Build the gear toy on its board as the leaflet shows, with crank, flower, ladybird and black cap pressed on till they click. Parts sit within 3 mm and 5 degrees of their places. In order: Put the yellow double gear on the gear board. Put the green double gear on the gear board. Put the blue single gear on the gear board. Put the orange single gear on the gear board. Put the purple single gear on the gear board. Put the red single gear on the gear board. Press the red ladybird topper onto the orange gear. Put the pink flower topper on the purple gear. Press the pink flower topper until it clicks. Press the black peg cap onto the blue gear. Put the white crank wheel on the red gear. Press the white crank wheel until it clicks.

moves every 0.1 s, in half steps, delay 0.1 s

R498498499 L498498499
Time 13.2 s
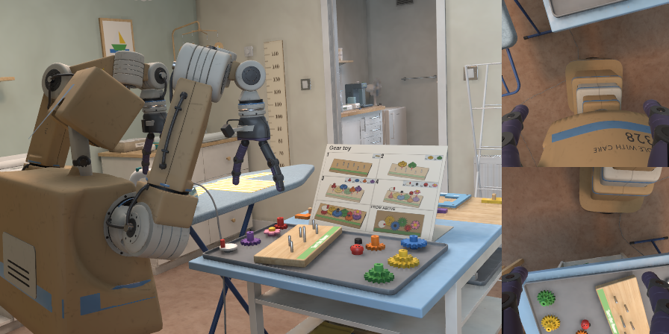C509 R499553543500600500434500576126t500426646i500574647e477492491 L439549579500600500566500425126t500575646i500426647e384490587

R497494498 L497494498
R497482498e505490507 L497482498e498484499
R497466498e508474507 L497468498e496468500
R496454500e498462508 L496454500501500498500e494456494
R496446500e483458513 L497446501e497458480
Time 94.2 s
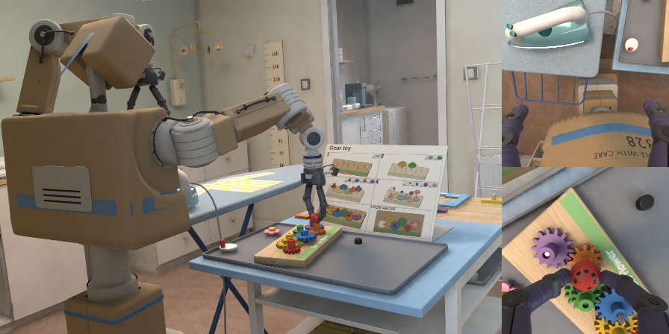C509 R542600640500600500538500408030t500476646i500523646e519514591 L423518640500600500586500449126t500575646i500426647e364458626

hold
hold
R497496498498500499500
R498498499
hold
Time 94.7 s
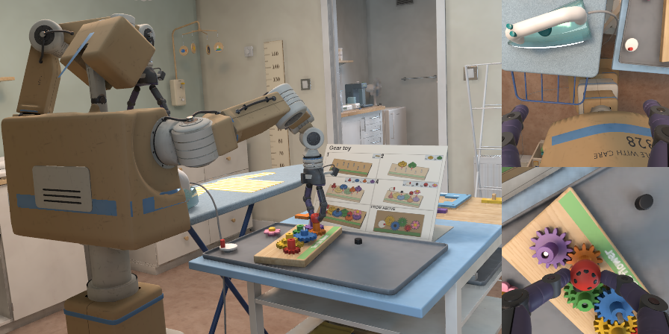C509 R542600639500600500538500408030t500476646i500523646e519514591 L423518640500600500586500449126t500575646i500426647e364458626

R497500498
hold
R497500498
R497500498
R497502498
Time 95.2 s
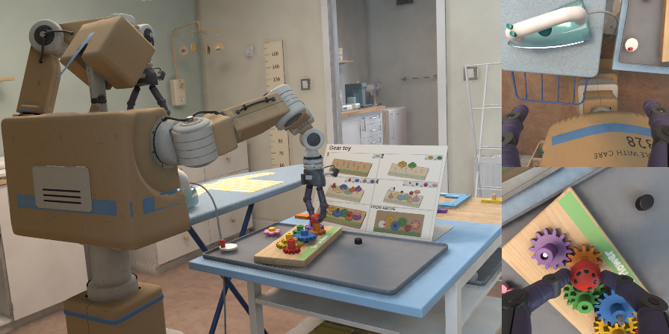C509 R542600639500600500538500408030t500476646i500523646e519514591 L423518640500600500586500449126t500575646i500426647e364458626

R497504498
R497496498
hold
hold
hold
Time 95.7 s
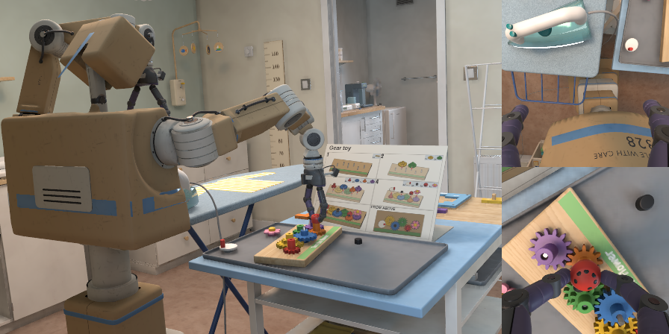C509 R542600639500600500538500408030t500476646i500523646e519514592 L423518640500600500586500449126t500575646i500426647e364458626

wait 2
R495496497
R495494497
R495492497
R494492499
hold
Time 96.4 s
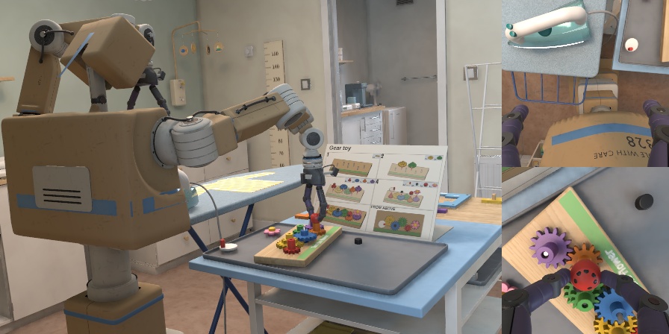C509 R542600639500600500538500408030t500476646i500523646e519514591 L423518640500600500586500449126t500575646i500426647e364458626

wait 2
R497498498
R497500498
hold
R497500498
R497500498
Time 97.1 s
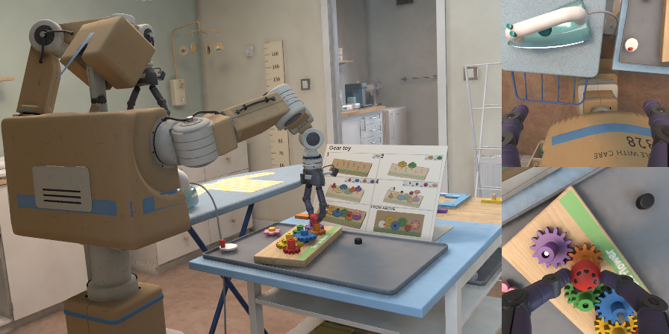C509 R542600640500600500538500408030t500476646i500523646e519514591 L423518640500600500586500449126t500575646i500426647e364458626

R497500498
R497500498
R497500498
R497502498
R497506498
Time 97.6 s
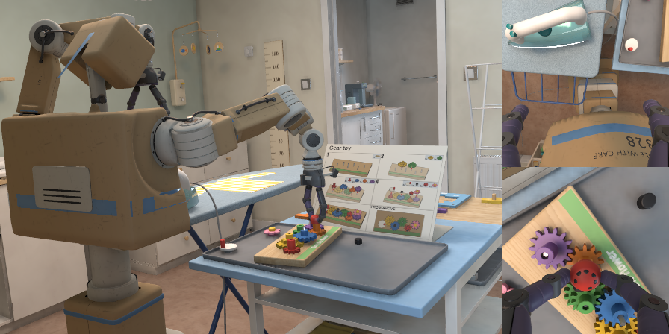C509 R542601640500600500538500408030t500476646i500523646e519515592 L423518640500600500586500449126t500575646i500426647e364458626

R497506498
hold
hold
Rt500512496i500482494
Rt500522491i500468486
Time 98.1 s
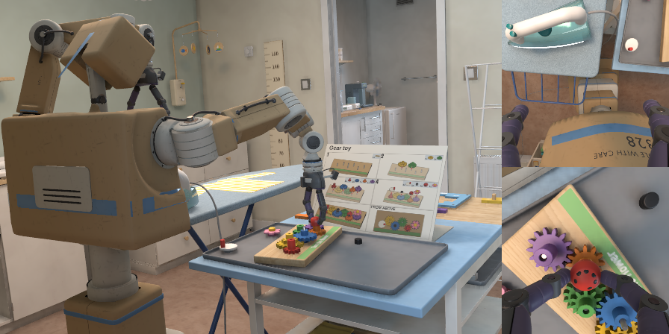C509 R542602640500600500538500408030t500476646i500523646e519516592 L423518640500600500586500449126t500575646i500426647e364458626

Rt500533483i500455473
R497502498t500533483i500454472
R497508498t500533483
R498512496
R498516496t500532484
